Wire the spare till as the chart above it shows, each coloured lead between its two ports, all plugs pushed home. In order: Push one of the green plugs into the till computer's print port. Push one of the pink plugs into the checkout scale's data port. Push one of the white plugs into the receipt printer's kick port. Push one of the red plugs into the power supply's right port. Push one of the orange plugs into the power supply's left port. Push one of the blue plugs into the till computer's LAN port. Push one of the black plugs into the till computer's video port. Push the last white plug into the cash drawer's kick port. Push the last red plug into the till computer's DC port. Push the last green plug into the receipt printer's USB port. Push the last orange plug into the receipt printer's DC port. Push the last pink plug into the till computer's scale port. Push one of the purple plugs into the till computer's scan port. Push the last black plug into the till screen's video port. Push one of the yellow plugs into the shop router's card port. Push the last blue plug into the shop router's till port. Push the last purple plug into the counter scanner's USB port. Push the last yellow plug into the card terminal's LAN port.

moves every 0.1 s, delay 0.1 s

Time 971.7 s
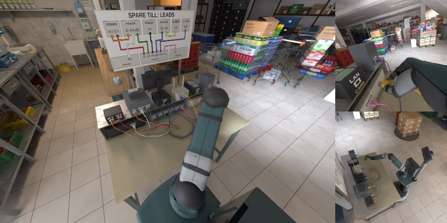C542 R587642456473560576594497535000t514534624i517558625m506539569e545565337 E466542

R491503519500498501500
R493502514
R495501510501499500500
R497501506
hold
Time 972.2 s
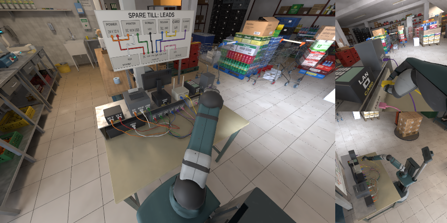C542 R583644466470559575593498538000t514534624i517558625m506539569e545572343 E466542

hold
hold
hold
hold
hold
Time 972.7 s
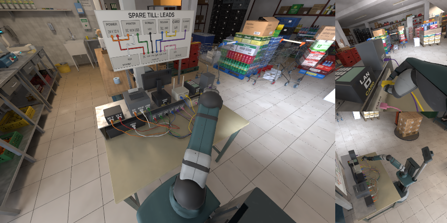C542 R583644467470559575592498538000t514534624i517558625m506539569e545572343 E466542

hold
hold
R496500509501501503500
R491500517502501506500
R491501518
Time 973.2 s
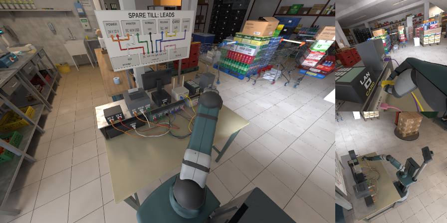C542 R582644469470558576593499538000t514534624i517558625m506539569e545573344 E466542

R493500514501500502500
R495500509
R496500506500499500500
R498500505
R498500504
